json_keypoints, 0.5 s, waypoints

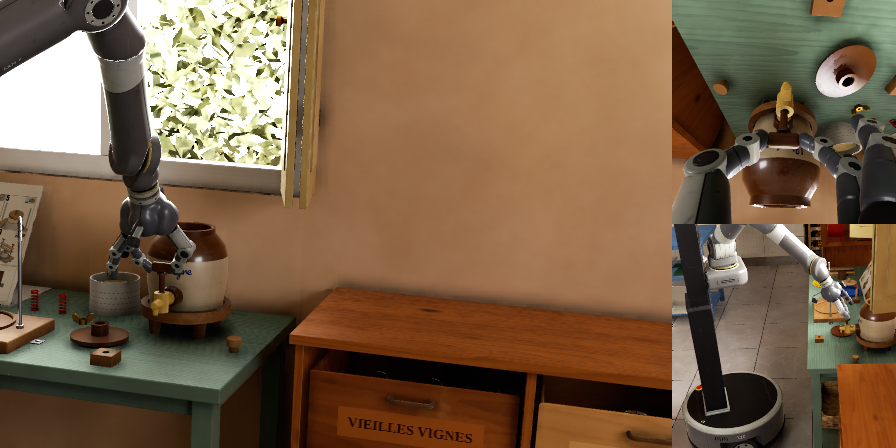R 565 -388 895, 48 -15 -86, 30 95 1, 36, tips 0 -32 175, 30 95 176, 0 28 178, -30 95 176. Camera -1320 -562 1320, 98 -9 -17, -8 -99 6
{"arm": {"points": [507.9, -370.3, 998.6, 557.0, -414.6, 894.6, 574.0, -361.1, 895.0], "thumb": [0.0, -31.6, 175.3], "index": [30.3, 94.6, 176.2], "middle": [0.0, 27.8, 177.6], "ring": [-30.3, 95.1, 175.9]}}

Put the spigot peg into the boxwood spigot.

{"arm": {"points": [508.2, -369.8, 986.7, 559.2, -407.9, 882.8, 571.7, -367.9, 882.8], "thumb": [0.0, -19.7, 171.9], "index": [30.3, 94.5, 176.2], "middle": [0.0, 7.8, 171.5], "ring": [-30.3, 94.9, 176.0]}}
